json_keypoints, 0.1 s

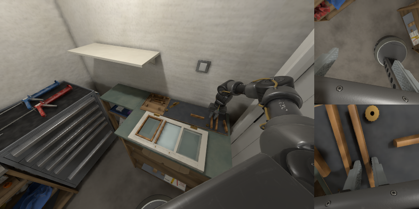R 477 -637 34, 0 0 -100, 68 73 0, 22. L 374 510 358, 0 0 -100, 0 -100 0, 110. Base. Head -21 43. Camera 128 -30 678, 68 -26 -68, -36 -93 0
{"right": {"points": [477.2, -637.8, 154.2, 463.0, -652.5, 34.2, 491.5, -621.9, 34.3]}, "left": {"points": [373.7, 509.7, 477.5, 373.7, 444.5, 357.6, 373.7, 574.5, 357.5]}, "base": [0.0, 0.0, 0.000], "head": [-0.365, 0.750]}

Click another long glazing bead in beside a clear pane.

{"right": {"points": [477.3, -637.8, 155.1, 470.5, -644.6, 35.0, 484.2, -629.9, 35.1]}, "left": {"points": [373.7, 509.8, 477.5, 373.7, 444.7, 357.6, 373.6, 574.7, 357.4]}, "base": [-0.2, 0.0, 0.000]}
